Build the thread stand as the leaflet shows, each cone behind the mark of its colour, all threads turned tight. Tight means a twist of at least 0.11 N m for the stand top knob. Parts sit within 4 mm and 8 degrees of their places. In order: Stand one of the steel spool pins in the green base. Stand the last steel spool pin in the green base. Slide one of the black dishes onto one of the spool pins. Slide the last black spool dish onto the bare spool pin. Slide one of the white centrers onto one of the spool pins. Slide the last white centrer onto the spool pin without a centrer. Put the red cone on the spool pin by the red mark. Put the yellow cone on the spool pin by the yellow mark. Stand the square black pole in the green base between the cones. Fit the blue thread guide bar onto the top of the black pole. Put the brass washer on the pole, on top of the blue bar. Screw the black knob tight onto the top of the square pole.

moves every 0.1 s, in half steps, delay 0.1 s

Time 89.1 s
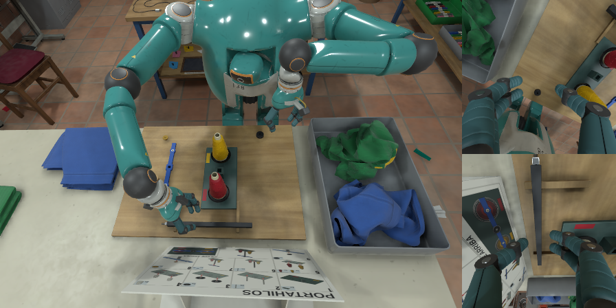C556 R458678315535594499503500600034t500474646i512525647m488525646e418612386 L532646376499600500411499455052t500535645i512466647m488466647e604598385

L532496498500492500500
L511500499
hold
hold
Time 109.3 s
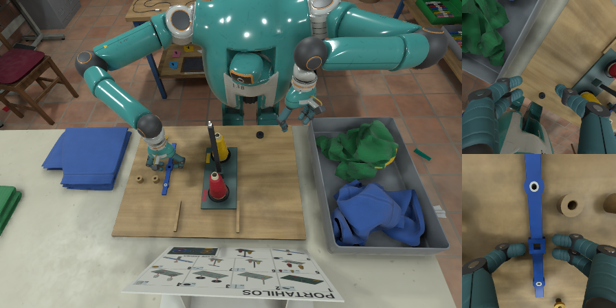C556 R427697372498600500400498504034t500474629i512525631m488525630e378621422 L538646375500600500413499451052t500535645i512466647m488466647e612598389

Ri500495500m500495500
Rt500502500i500495500
Ri500495500m500496500
Rt500503500i500495500m500496500
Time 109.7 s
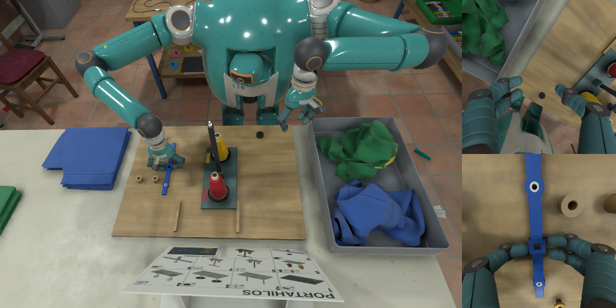C556 R427698372498600500400498504024t500477629i512518630m488519630e378621422 L538646375500600500413499451052t500535645i512466647m488466647e612598389

Rt500504501i500495500m500496501
Rt500499501i500501500m500496501
Ri500501500m500498500
Rt500501499i500498499m500499499
Rt500504499i500496499m500499499
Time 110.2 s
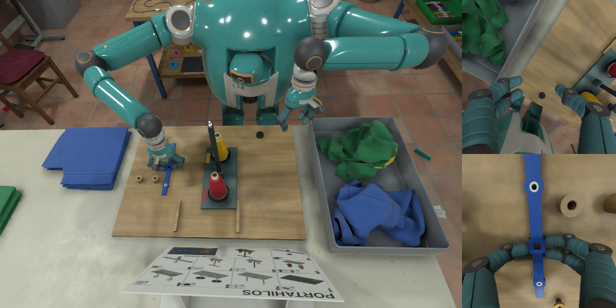C556 R427697372498600500400498504022t500478629i512518631m488516631e378620422 L538646375500600500413499451052t500535645i512466647m488466647e612598389

hold
Rt500504499m500498499
hold
hold
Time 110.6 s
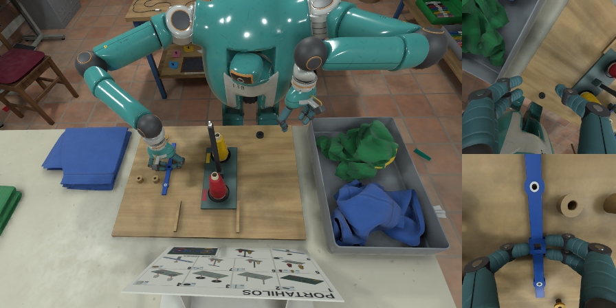C556 R427697372498600500400498504020t500479629i512516631m488516630e378621422 L538646375500600500413499451052t500535645i512466647m488466647e612598389

R504478498
R511452495
R532436483
R555434472
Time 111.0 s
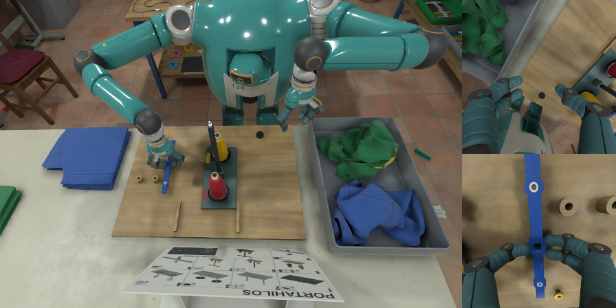C556 R430689370498600500400498503020t500479629i512516631m488516630e379618420 L538645375500600500413499451052t500535645i512466647m488466647e612597389

R570432466
R574428464
R566420467
R557412471500498500500
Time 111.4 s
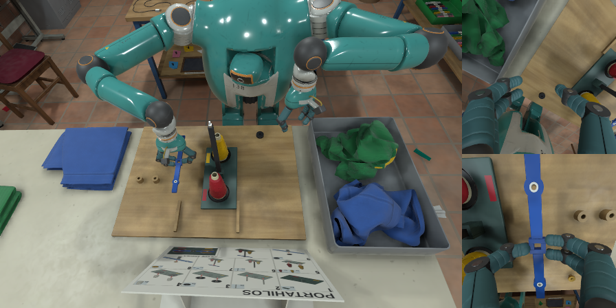C556 R444676363498600500400498503020t500479629i512516631m488516630e386617410 L538646375500600500413500451052t500535645i512466647m488466647e612598389

R543402478
R530396484
R517392490
R509392496e517432490
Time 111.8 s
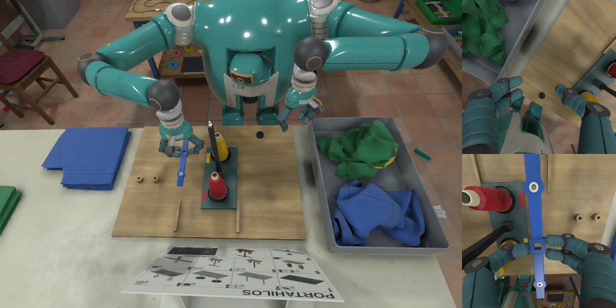C556 R452654359498600500400498502020t500479629i512516631m488516630e394610401 L538645375500600500413499451052t500535645i512466647m488466647e612598389

R504392500e513410500
R503390501501500502500e517410503
R512392501e524412504
R525398502e532414503
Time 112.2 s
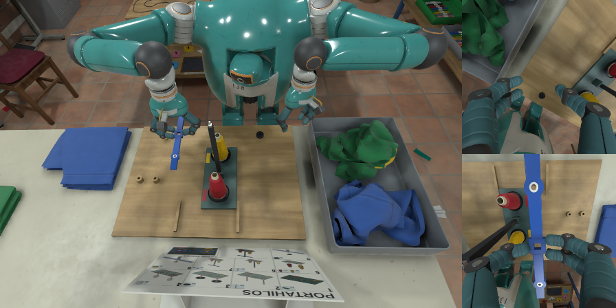C556 R454628359498600500400498502020t500479629i512516631m488516630e399588401 L538646375500600500413500451052t500535645i512466647m488466647e612598389

R553424504e546434490
R575458505e555450481
R570492503e546470481
R547516502e528492485
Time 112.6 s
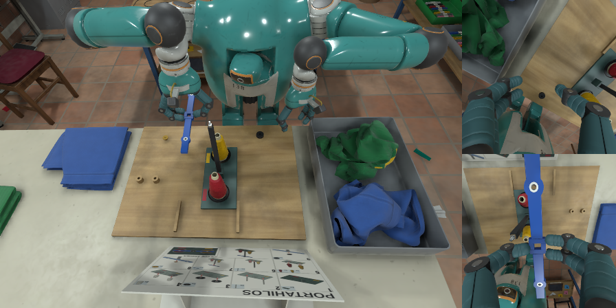C556 R466616359498600500400498502020t500479629i512516631m488516630e407578399 L538645375500600500413499451052t500535645i512466647m488466647e612597389

R522516501
hold
hold
R500502500
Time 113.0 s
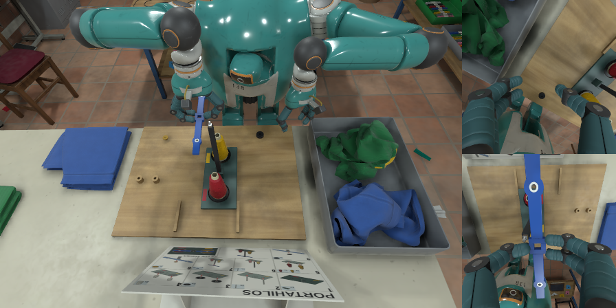C556 R470619360498600500400498502020t500479629i512516631m488516630e411577397 L538645375500600500413499451052t500535645i512466647m488466647e612598389

R503502501
R512504501498500496500
R523506503496500495500
R526508504496500495500
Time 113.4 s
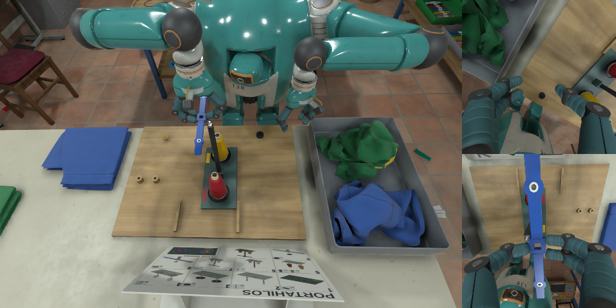C556 R472620360499600500400499502020t500479629i512516631m488516630e411577397 L538646375500600500413499451052t500535645i512466647m488466647e612598389

R525508502497502495500
R516512501
R505514502499500498500
R500516500
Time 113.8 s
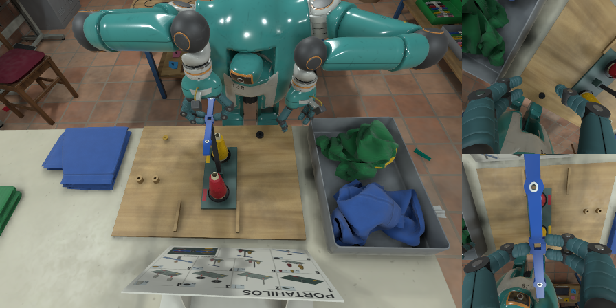C556 R476622360502600498400502503020t500479629i512516631m488516630e412578396 L538646375500600500413499451052t500535645i512466647m488466647e612598389

R497518499
R500520500
R500518500
R500512500
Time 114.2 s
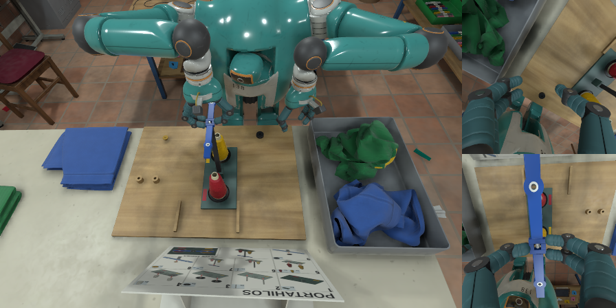C556 R476626360502600497400502503020t500479629i512516631m488516630e411580395 L538645375500600500413499451052t500535645i512466647m488466647e612598389

hold
hold
hold
Rt500502500i500498499m500499500
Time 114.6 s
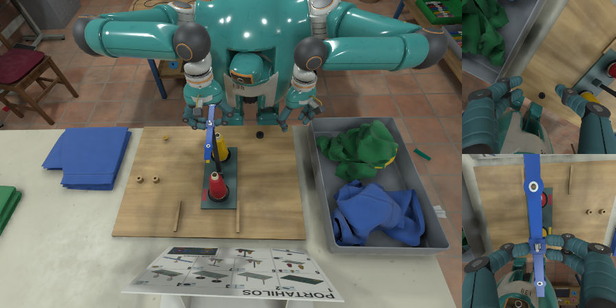C556 R476627360502600497400502503020t500479629i512516631m488516630e411581395 L538646375500600500413499451052t500535645i512466647m488466647e612598389

Rt500500499i500499500m500499500
Rt500498500i500502500m500502500
Rt500497500i500503500m500503500
Rt500496500i500505500m500505500
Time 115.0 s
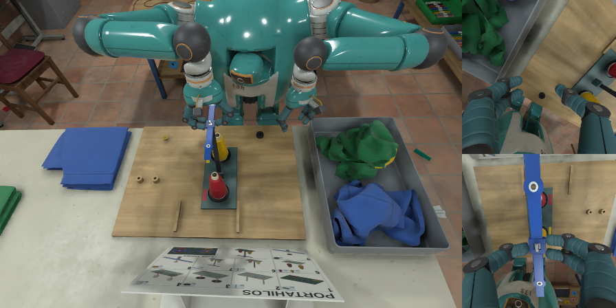C556 R476627360502600497400502503023t500477629i512517631m488517630e411581395 L538646375500600500413499451052t500535645i512466647m488466647e612598389

Rt500493500i500509500m500509500
Rt500496500
hold
hold
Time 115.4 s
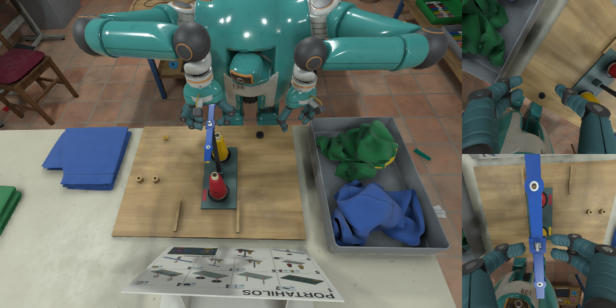C556 R476627360502600497400502503037t500472629i512526631m488526630e411581395 L538646375500600500413499451052t500535645i512466647m488466647e612598389

hold
hold
hold
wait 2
R500488500
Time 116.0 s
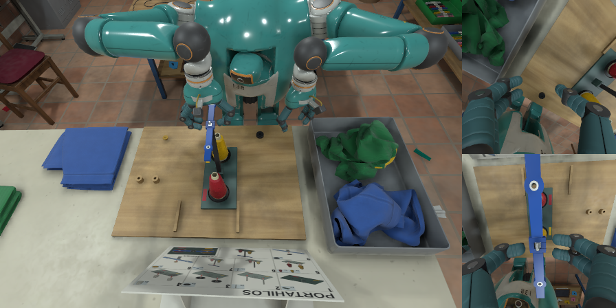C556 R476627360502600497400502503038t500472629i512527631m488527630e411581395 L538646375500600500413499451052t500535645i512466647m488466647e612598389

R500466500
R489456505
R471460513
R446474522
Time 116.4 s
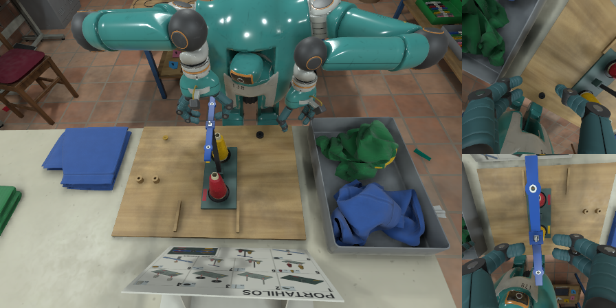C556 R474620361502600497400502503038t500472629i512527631m488527630e411578396 L539645375499600500413499451052t500535645i512466647m488466647e612598389

R422488532501500502500
R408498536
R408502538503500501500e431504565
R409508537e433506570
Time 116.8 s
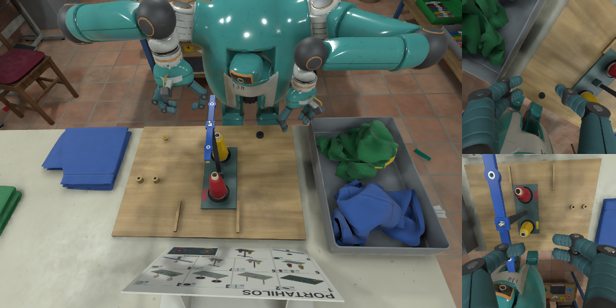C556 R455618369502600498400502503038t500472629i512527631m488527630e395579409 L538646375499600500413499451052t500535645i512466647m488466647e612598389

R411518537503500503500e436514571
R417538534e445520567
R427554529e453520566
R443574524501500502500
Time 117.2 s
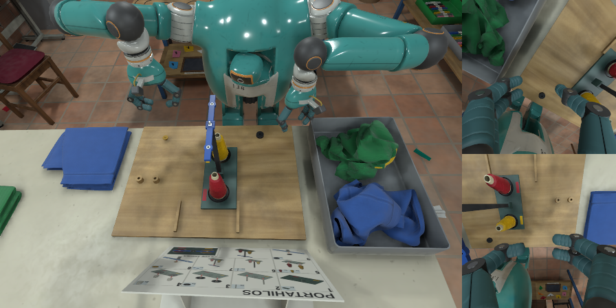C556 R438625377501600499400501503038t500472629i512527631m488527630e383582424 L538645375499600500413499451052t500535645i512466647m488466647e612598389

R461588516
R476584509503500501500
R487570506
R493548503
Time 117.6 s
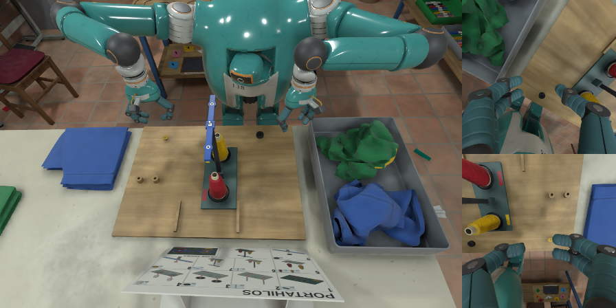C556 R432641379500600500400500503038t500472629i512527631m488527630e379586430 L538646375500600500413499451052t500535645i512466647m488466647e612598389

hold
R500504500
hold
hold
B498498500
